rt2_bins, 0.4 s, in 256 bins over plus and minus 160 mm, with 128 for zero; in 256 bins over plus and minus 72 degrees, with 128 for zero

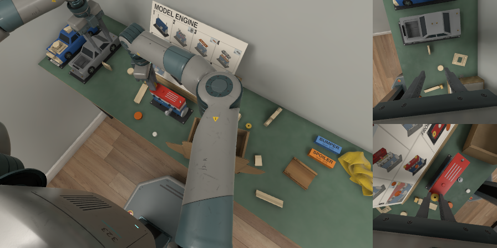R 562 230 990, 0 0 -100, -92 -39 0, 25. L 607 515 1042, 0 0 -100, 100 -8 0, 64. Base. Camera 270 -159 1698, 27 23 -94, 50 -86 -7

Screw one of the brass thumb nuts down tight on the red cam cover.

0 128 128 128 128 128 174 224 128 128 128 128 128 128 127 128 128 128
